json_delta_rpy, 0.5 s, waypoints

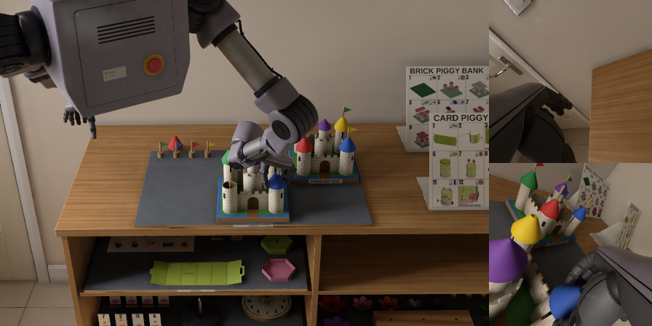R 91 -489 129, 1 -1 -100, -2 -100 1, 48, tips 15 14 124, 23 77 125, 5 77 125, -12 43 56, -28 40 51. L 615 -96 184, 0 0 -100, -100 0 0, 96, tips 15 12 123, 26 -105 124, 5 -106 125, -16 -106 122, -40 -102 103. Base. Camera -1360 478 1251, 74 -43 -52, -51 -86 -1

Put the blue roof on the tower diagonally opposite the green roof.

{"right": {"position": {"x": -0.8, "y": 0.5, "z": 0.8}, "rotation": {"roll": 0.3, "pitch": 0.4, "yaw": 0.5}, "grip": 0.55, "thumb": {"thumb_x": -0.2, "thumb_y": -3.5, "thumb_z": -0.1}, "index": {"index_x": 0.1, "index_y": 3.3, "index_z": 0.0}, "middle": {"middle_x": 0.0, "middle_y": 3.3, "middle_z": 0.0}, "ring": {"ring_x": 0.1, "ring_y": 0.0, "ring_z": -0.1}, "little": {"little_x": 0.2, "little_y": 0.1, "little_z": -0.1}}, "left": {"position": {"x": -0.1, "y": 0.3, "z": -0.1}}, "base": {"forward": -0.3, "left": -0.3, "turn_left": 0.0}}
